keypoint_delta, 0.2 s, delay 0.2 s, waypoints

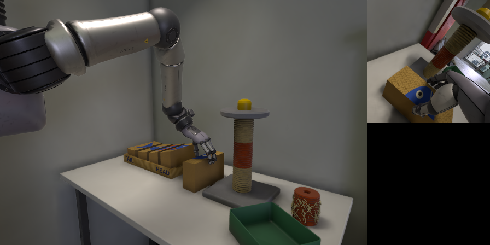R 66 251 752, 17 97 17, 72 0 -70, 62, tips 13 7 106, 18 80 107, 4 84 106, -11 83 102. Base. Camera 1090, 0 17 98, 100 1 0

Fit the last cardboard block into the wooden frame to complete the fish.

R500506500506500495495500507t500508498i500494500m500492500r500497500 B500499500
